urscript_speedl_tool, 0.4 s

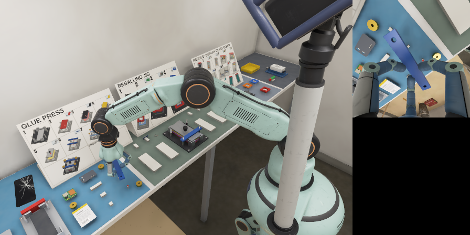R -258 746 653, 0 100 1, 85 0 -53, 27, tips 0 -21 132, 21 12 132, -17 9 131. Base. Camera 839, -1 59 80, 100 1 0

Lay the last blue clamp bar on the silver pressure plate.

speedl(in_tool([0.153, 0.010, -0.005, -0.01, -0.02, 1.56]), a=5)
rq_move(234)
set_thumb([0.000, 0.000, 0.000])
set_index([0.000, 0.003, 0.001])
set_middle([-0.002, -0.004, -0.001])
set_base([0.000, 0.000, 0.000])
